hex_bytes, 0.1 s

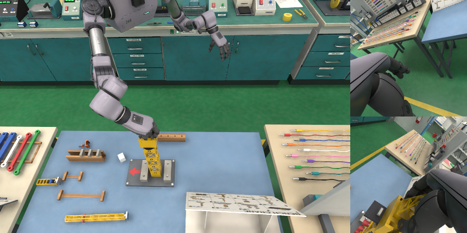R -140 701 465, 1 100 0, 100 -1 -4, 26, tips 14 26 124, 22 67 125, 5 67 125, -12 42 57, -28 39 51. L 230 833 1145, 0 100 0, -67 0 74, 96, tips 15 12 123, 26 -105 124, 5 -106 125, -16 -106 122, -40 -102 103. Base. Camera 1802, -3 79 62, 100 4 0

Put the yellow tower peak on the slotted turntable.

800800800800800800E00800800800800800800800800800800800800800800800800800800800800800000800800800800800800800800800800800800800800800800800800
